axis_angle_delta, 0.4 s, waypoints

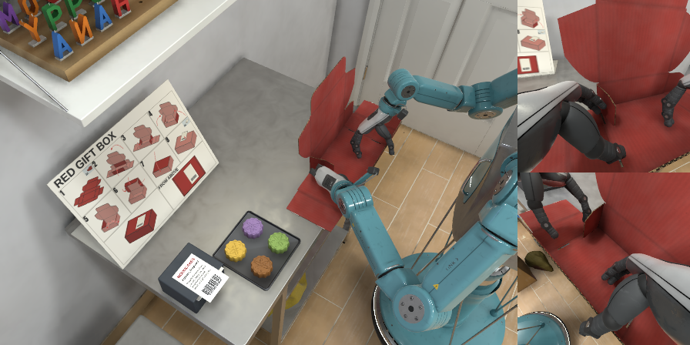R 409 -34 37, -45 20 -87, 87 32 -38, 81, tips 15 -1 124, 21 94 126, 4 96 125. L 462 121 48, 1 -67 -74, -100 -2 0, 70, tips 15 -4 124, 21 -89 125, 4 -90 125. Base. Camera 205 906 1116, 33 -50 -80, -83 -55 0

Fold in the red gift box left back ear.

right position: -0.5 -0.1 -0.9; rotation: -0.25 0.96 0.07 1.9; gripper: 8.1; thumb: 0.0 0.1 0.0; index: 0.0 0.0 0.0; middle: -0.2 0.0 0.2
left position: 0.0 -2.0 0.0; rotation: -0.23 0.18 -0.96 0.2; gripper: 7.0; thumb: 0.0 0.0 0.0; index: 0.0 0.1 0.1; middle: 0.0 0.0 0.0
base: 0.0 0.0 0.0
